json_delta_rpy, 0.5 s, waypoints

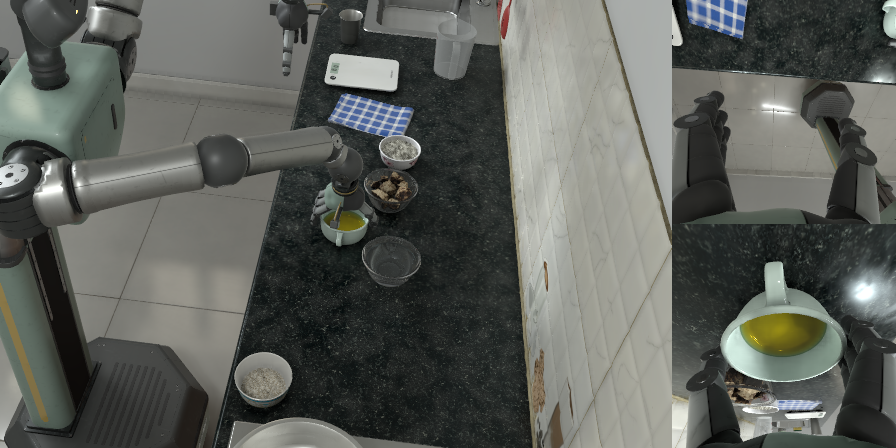R 621 186 51, 3 30 -95, -100 9 0, 123, tips 0 -70 144, 23 70 146, 0 70 146, -23 70 146. L 440 496 296, 0 0 -100, 0 -100 0, 126, tips 0 76 145, 23 -74 147, 0 -74 147, -23 -74 147. Camera 668 -1176 1345, -3 72 -69, 99 11 6

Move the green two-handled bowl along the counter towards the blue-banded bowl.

{"right": {"position": {"x": 0.1, "y": -0.1, "z": 0.5}, "grip": 0.77, "thumb": {"thumb_x": 0.0, "thumb_y": 4.8, "thumb_z": 0.9}, "index": {"index_x": 0.0, "index_y": -11.1, "index_z": 0.3}, "middle": {"middle_x": 0.0, "middle_y": -7.9, "middle_z": 0.3}, "ring": {"ring_x": 0.0, "ring_y": -11.1, "ring_z": 0.3}}, "left": {"position": {"x": -0.1, "y": 0.3, "z": 0.0}}}
